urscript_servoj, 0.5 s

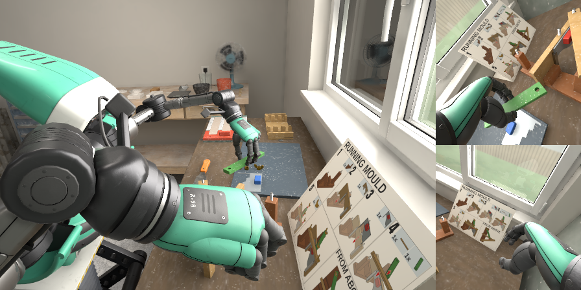R joints 118 90 -64 110 -76 82 -150, 450 -350 1167, 12 34 -93, 99 0 13, 36, tips 15 21 124, 24 72 125, 6 72 126, -10 41 66, -22 39 60. L joints 113 69 -87 107 103 -65 -9, 524 216 997, 0 -1 -100, -68 74 -1, 23, tips 15 -25 125, 24 -62 126, 6 -63 125, -10 -43 56, -22 -42 51. Torso joints 182. Base. Camera 437 -600 1413, 0 92 -40, 100 -2 -6
servoj([2.0601, 1.5710, -1.1095, 1.9111, -1.3214, 1.4268, -2.6139]) # right
rq_move(159) # right
set_thumb([0.015, 0.021, 0.124]) # right
set_index([0.024, 0.072, 0.125]) # right
set_middle([0.006, 0.072, 0.126]) # right
set_ring([-0.010, 0.041, 0.066]) # right
set_little([-0.022, 0.039, 0.060]) # right
servoj([1.9697, 1.2063, -1.5171, 1.8742, 1.8060, -1.1282, -0.1536]) # left
rq_move(195) # left
set_thumb([0.015, -0.025, 0.125]) # left
set_index([0.024, -0.062, 0.126]) # left
set_middle([0.006, -0.063, 0.125]) # left
set_ring([-0.010, -0.043, 0.056]) # left
set_little([-0.022, -0.042, 0.051]) # left
set_torso([0.182])
set_base([0.000, 0.000, 0.0000])

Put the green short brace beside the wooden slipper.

servoj([2.0616, 1.5699, -1.1079, 1.9101, -1.3209, 1.4285, -2.6132]) # right
set_index([0.024, 0.073, 0.125]) # right
set_middle([0.007, 0.073, 0.126]) # right
set_ring([-0.010, 0.041, 0.067]) # right
set_little([-0.021, 0.039, 0.060]) # right
servoj([2.0083, 0.9384, -1.5264, 1.8669, 1.8286, -1.0921, -0.0868]) # left
rq_move(234) # left
set_thumb([0.017, -0.047, 0.118]) # left
set_index([0.022, -0.051, 0.122]) # left
set_middle([0.006, -0.055, 0.121]) # left
set_ring([-0.011, -0.042, 0.056]) # left
